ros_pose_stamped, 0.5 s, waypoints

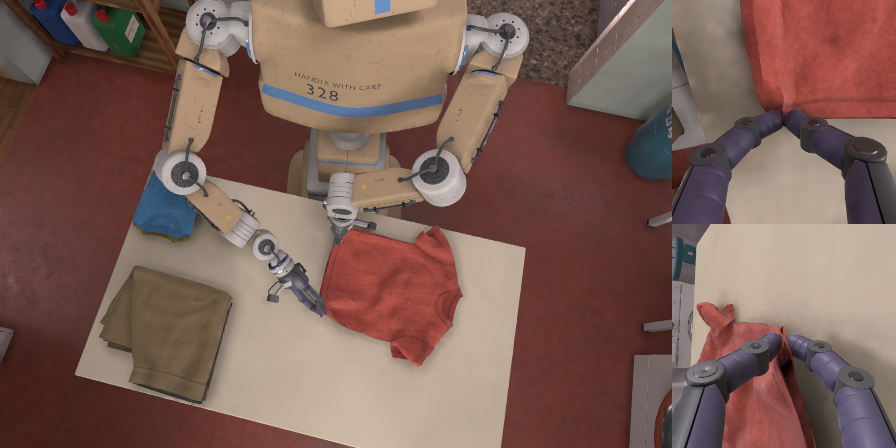R 525 -47 56, 58 60 -55, -11 -61 -79, 0, tips 0 -8 148, 0 7 148. L 308 -3 55, 0 -1 -100, 98 -18 0, 0, tips 0 8 146, 0 -8 147. Base. Camera 633 -2 1263, -27 -1 -96, -6 100 0
right_pose: {position: {x: 0.5250, y: -0.0467, z: 0.0557}, orientation: {x: -0.860, y: 0.181, z: -0.254, w: 0.403}}
right_gripper: {position: 0.0000}
right_thumb: {thumb_x: 0.0000, thumb_y: -0.0083, thumb_z: 0.1476}
right_index: {index_x: 0.0000, index_y: 0.0070, index_z: 0.1485}
left_pose: {position: {x: 0.3079, y: -0.0026, z: 0.0548}, orientation: {x: 0.768, y: 0.640, z: -0.002, w: 0.004}}
left_gripper: {position: 0.0000}
left_thumb: {thumb_x: 0.0000, thumb_y: 0.0084, thumb_z: 0.1464}
left_index: {index_x: 0.0000, index_y: -0.0076, index_z: 0.1474}
base: {forward: 0.0000, left: 0.0000, turn_left: 0.000}

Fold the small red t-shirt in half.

right_pose: {position: {x: 0.5241, y: -0.0508, z: 0.0561}, orientation: {x: -0.859, y: 0.182, z: -0.255, w: 0.405}}
right_thumb: {thumb_x: 0.0000, thumb_y: 0.0254, thumb_z: 0.1258}
right_index: {index_x: 0.0000, index_y: -0.0394, index_z: 0.1120}
left_pose: {position: {x: 0.3071, y: -0.0068, z: 0.0551}, orientation: {x: 0.768, y: 0.640, z: 0.000, w: 0.002}}
left_thumb: {thumb_x: 0.0000, thumb_y: -0.0081, thumb_z: 0.1384}
left_index: {index_x: 0.0000, index_y: 0.0156, index_z: 0.1351}
base: {forward: -0.0096, left: -0.0350, turn_left: 0.000}
